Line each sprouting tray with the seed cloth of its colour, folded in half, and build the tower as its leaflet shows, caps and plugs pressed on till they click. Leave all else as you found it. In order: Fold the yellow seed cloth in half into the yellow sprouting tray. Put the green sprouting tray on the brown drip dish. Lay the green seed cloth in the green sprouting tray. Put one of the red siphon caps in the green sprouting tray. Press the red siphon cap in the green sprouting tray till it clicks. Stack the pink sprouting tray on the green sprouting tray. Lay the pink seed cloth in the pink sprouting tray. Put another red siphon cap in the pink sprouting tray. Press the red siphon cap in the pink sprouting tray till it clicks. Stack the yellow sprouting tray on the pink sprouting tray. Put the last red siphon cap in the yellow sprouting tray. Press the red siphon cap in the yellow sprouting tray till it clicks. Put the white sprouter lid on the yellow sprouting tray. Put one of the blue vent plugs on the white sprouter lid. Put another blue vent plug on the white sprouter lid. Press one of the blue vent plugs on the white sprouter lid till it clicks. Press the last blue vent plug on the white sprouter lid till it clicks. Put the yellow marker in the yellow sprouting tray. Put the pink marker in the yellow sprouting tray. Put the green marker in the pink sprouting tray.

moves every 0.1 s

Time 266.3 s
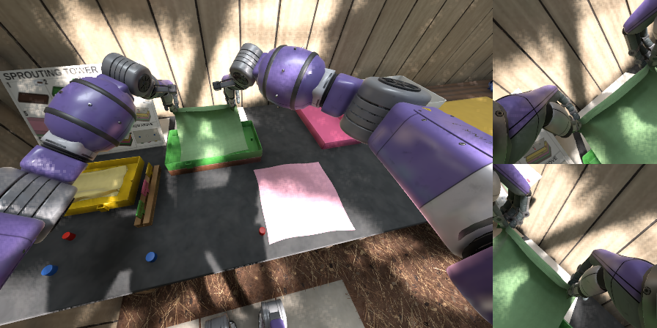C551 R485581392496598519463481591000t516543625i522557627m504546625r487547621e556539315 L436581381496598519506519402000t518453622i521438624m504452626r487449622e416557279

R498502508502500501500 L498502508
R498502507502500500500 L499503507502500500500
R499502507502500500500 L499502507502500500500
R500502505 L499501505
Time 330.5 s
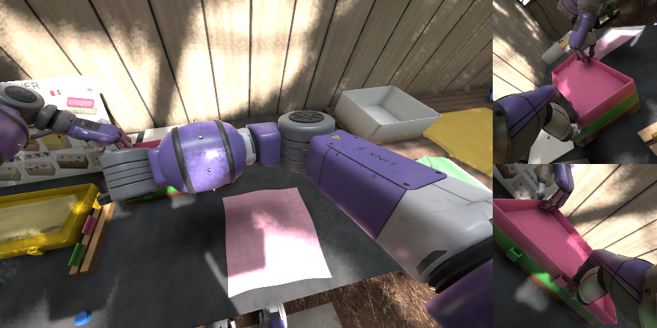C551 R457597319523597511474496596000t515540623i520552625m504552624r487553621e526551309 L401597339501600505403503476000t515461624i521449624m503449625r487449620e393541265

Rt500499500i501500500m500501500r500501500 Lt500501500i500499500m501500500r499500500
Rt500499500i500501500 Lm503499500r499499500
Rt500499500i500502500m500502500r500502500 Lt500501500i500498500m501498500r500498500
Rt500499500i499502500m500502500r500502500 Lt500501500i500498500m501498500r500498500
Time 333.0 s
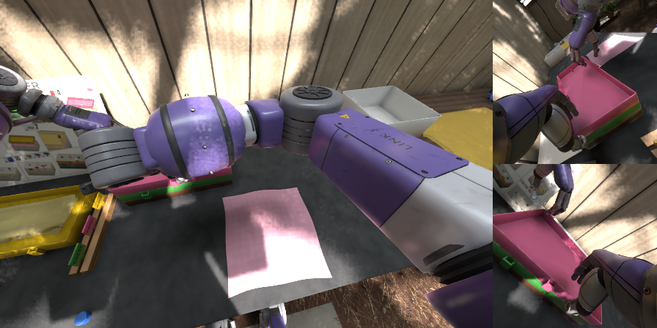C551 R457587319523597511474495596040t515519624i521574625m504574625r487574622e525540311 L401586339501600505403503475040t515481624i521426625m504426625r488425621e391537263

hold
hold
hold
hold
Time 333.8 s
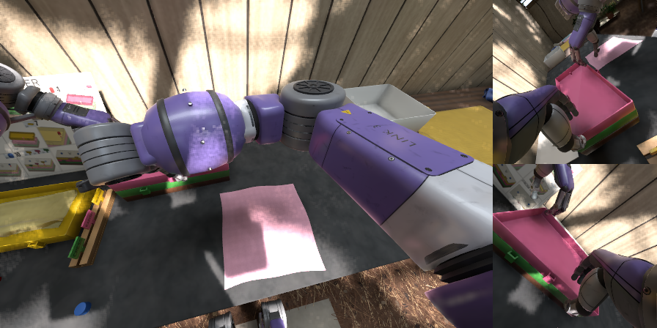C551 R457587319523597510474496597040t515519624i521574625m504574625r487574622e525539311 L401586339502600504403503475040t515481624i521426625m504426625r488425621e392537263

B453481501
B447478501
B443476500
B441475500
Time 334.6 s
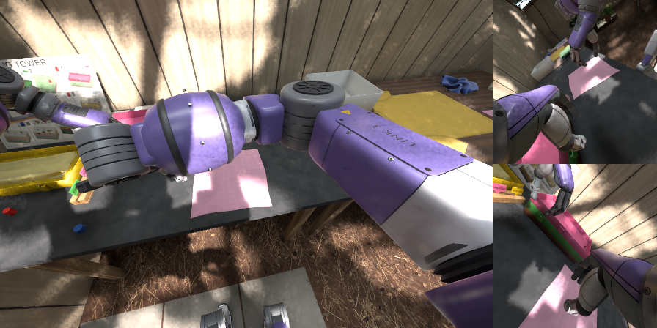C551 R457586319523597511474495596040t515519624i521574625m504574625r487574622e524539312 L401585339501600505403502475040t515481624i521426625m504426625r488425621e391537264

B471488500
B481492500
hold
hold
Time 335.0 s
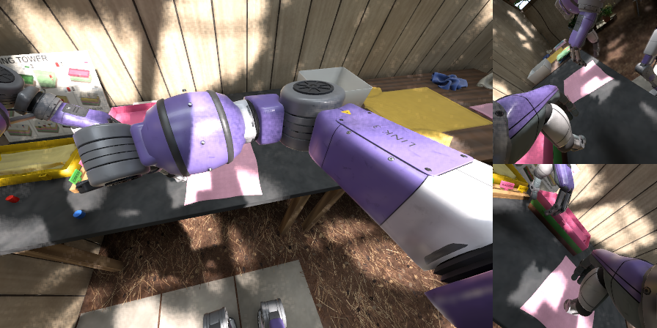C551 R457586319523597511474495596040t515519624i521574625m504574625r487574622e524539312 L401585339501600505403502475040t515481624i521426625m504426625r488425621e391537264

hold
hold
hold
hold
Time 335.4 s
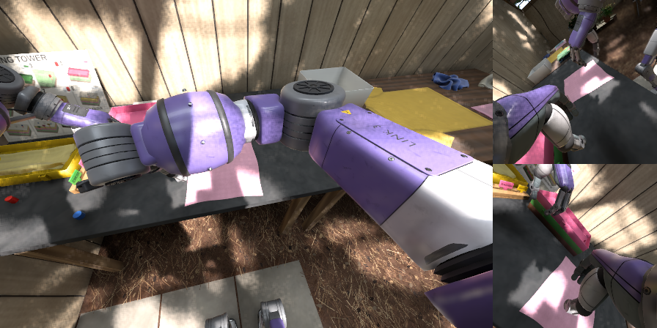C551 R457586319523597511474495596040t515519624i521574625m504574625r487574622e525539312 L401586339501600505403503475040t515481624i521426625m504426625r488425621e391537264

hold
hold
R510502501499500501500e511495504 L510502497500493500500
R520504502499499502500e522491507 L521504493500486500500
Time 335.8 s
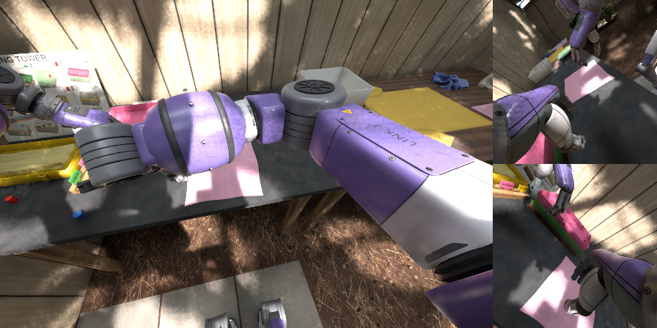C551 R458587319523597510474496596040t515519624i521574625m504574625r487574622e527539312 L403586339501600505404502471040t515481624i521426625m504426625r488425621e390537262

R525505503499499503500e529493508 L526504490499483500500
R524506502 L526504490499482499500
R524506503498500502500 L526504491500482499500
R524505503498500502500 L526504491500483499500
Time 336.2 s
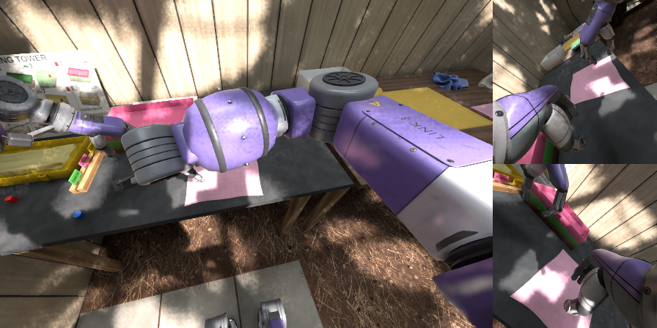C551 R467589320519598509473496596040t515519624i521574625m504574625r487574622e539538315 L412588335500600504413502450040t515481624i521426625m504426625r488425621e384538250

R523505502499499503500 L525504491500483499500
R523506502499499503500 L525505491499482499500
R523506503498499502500 L525504491499483499500
R524505503498499502500 L525504491500483499500
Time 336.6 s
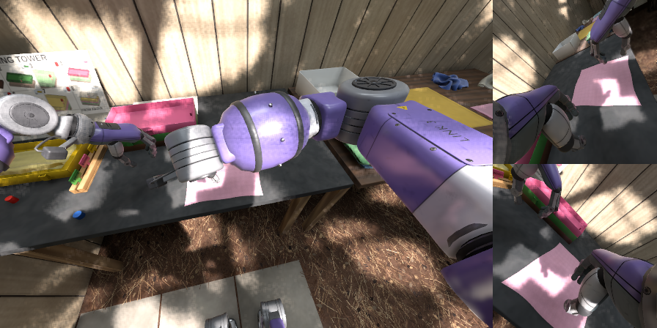C551 R477591321515599507472497596040t515519624i521574625m504574625r487574622e551540315 L423590331500600503429502429040t515481624i521426625m504426625r488425621e381537245

R524505503499500502500e528500497 L525504491500483499500
R523505503499500502500e527499496 L525504492499483499500
R523505503498499502500e530499495 L526505492499483500500
R523506502498499502500 L525505492499483500500e503501508
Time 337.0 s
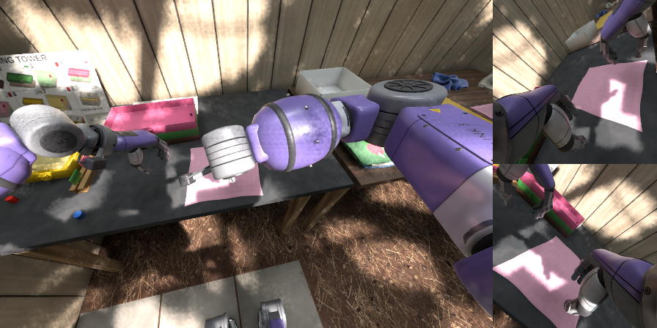C551 R488593322512599505471498596040t515519624i521574625m504574625r487574622e564540313 L434592328499600502449502414040t515481624i521426625m504426625r488425621e381538244

R523506502499500502500e531506491 L525504491499482499500
R522506503499500503500e530507489 L524504492500483499500
R518509502499499502500 L519510492500486500500
R513512501 L515514492500489501500
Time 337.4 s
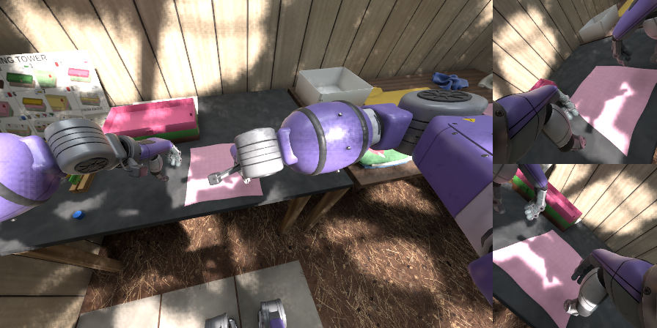C551 R497596323508600504471499596040t515519624i521574625m504574625r487574622e577542309 L445594324499600502472501404040t515481624i521426625m504426625r488425621e383540249

R509513501500499500500 L513516492500490502500
R509514501500499501500 L513517491500490502500
R511514501499499501500 L513517491500490502500
R511514500 L513517491500490502500
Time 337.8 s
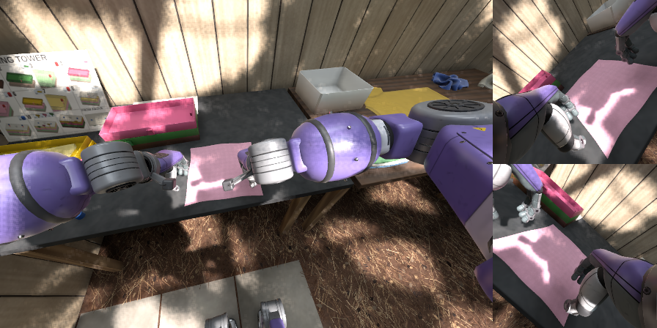C551 R502602324507600503469499595040t515519624i521574625m504574625r487574622e582544306 L451601320496600501487501401040t515481624i521426625m504426625r488425621e387546253

R510514500500499501500 L514516492500491502500
R509513500 L513516492500492501500
R506512500 L508514495500495501500
R501510501 L502512498
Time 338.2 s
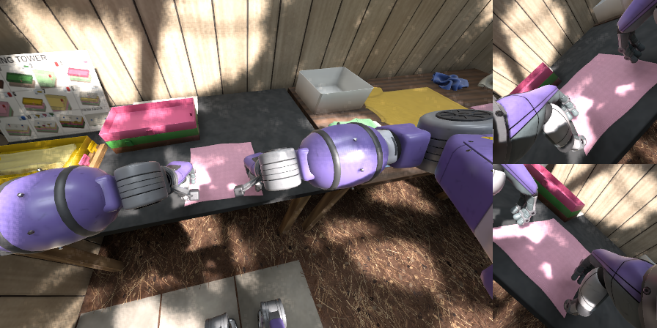C551 R506608324506600503468499595040t515519624i521574625m504574625r487574622e586547303 L456608316494600501501501400040t515481624i521426625m504426625r488425621e391553257

R500510501 L499511500
R500510500 L500510500499500500500e501501501
R500510500 L500509500
R500510500 L500509500
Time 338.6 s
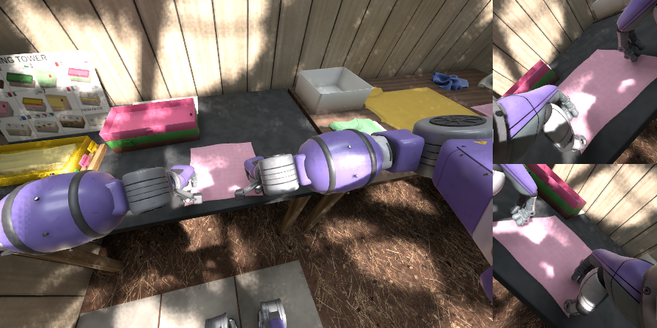C551 R506612324506600503468499595040t515519624i521574625m504574625r487574622e586549303 L456612316494600500501500400040t515481624i521426625m504426625r488425621e392554257

R500506499 L500507500
hold
hold
hold
R500501500
